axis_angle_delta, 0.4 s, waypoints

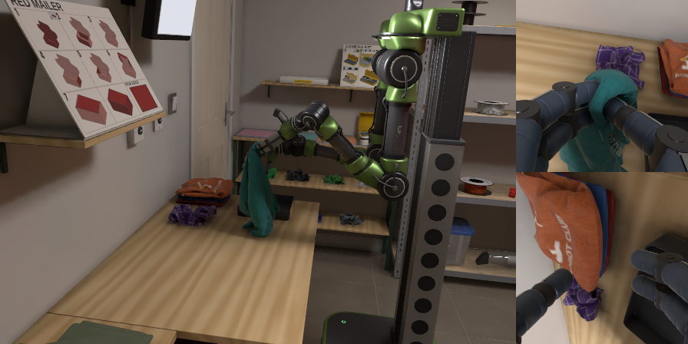R 612 -171 132, 63 30 -72, -71 -15 -69, 46, tips 0 -32 145, 12 31 146, -12 31 146. L 508 194 322, 79 1 -61, 4 -100 3, 0, tips 0 5 146, 12 -9 146, -12 -8 147. Base. Camera 251 1793 678, 16 -95 -27, -98 -18 4

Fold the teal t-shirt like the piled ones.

right position: 0.0 0.0 0.0; gripper: 4.7; thumb: 0.0 -0.1 0.0; index: 0.0 0.0 0.0; middle: 0.0 0.0 0.0
left position: 2.7 2.9 4.8; rotation: 0.03 -1.00 0.02 10.0; thumb: 0.0 -2.3 -1.4; index: 0.0 1.5 -0.7; middle: 0.0 2.0 -1.0
base: 0.0 0.0 0.0
